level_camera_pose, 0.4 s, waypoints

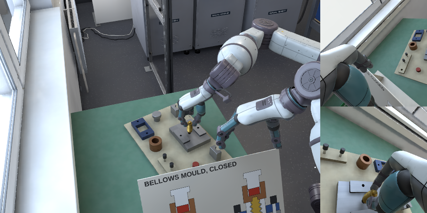R 81 910 950, -3 100 1, -100 -3 0, 4, tips 21 40 153, 24 75 154, 9 55 78. L 213 655 604, 0 100 0, 99 0 -14, 119, tips 21 14 152, 30 -130 154, 6 -130 154. Camera 998, -3 65 76, 100 4 0
R520727488497600501400497500004t500500500i500500500m500500500 L553664401500600500599500486119t500500500i500500500m500500500

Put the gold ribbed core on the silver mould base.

R520730488497600501400497500000t503515496i502487495
